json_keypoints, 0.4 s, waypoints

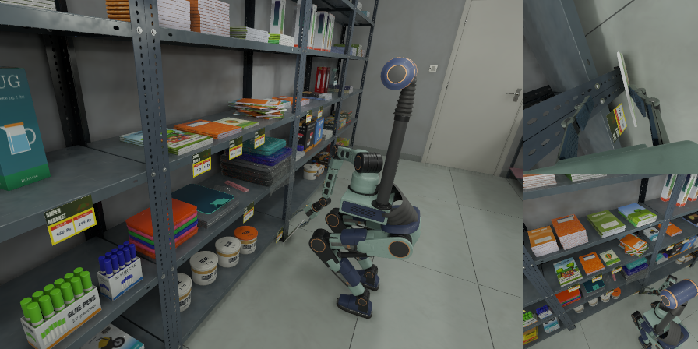R 466 -276 178, 64 1 -77, -77 -1 -64, 80. Base. Camera -150 1450 1263, 44 -82 -38, -87 -49 5
{"arm": {"points": [388.8, -277.5, 270.1, 503.9, -275.3, 209.9, 427.4, -276.5, 146.0]}, "base": [0.0, 0.0, 0.000]}

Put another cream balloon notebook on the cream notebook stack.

{"arm": {"points": [392.2, -276.9, 264.6, 484.2, -275.2, 177.8, 414.1, -276.5, 140.0]}}
